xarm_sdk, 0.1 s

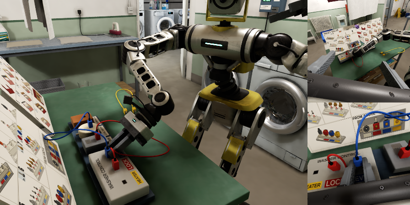R 619 -4 61, 82 -22 -53, -26 -97 0, 19. L 210 257 425, 68 -67 -31, -74 -61 -30, 110. Base. Camera 918 472 461, -64 -64 -41, -70 71 -1
right.set_servo_cartesian([618.6, -4.1, 60.9, 179.8, -58.1, -14.9])
right.set_gripper_position(146)
left.set_servo_cartesian([210.4, 257.1, 424.8, -136.3, -64.6, -91.3])
left.set_gripper_position(850)
base.move(0.0, 0.0, 0.0)

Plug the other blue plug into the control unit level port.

right.set_servo_cartesian([618.3, -5.1, 61.4, 179.6, -57.9, -15.1])
right.set_gripper_position(0)
left.set_servo_cartesian([210.3, 257.0, 425.2, -136.3, -64.5, -91.3])
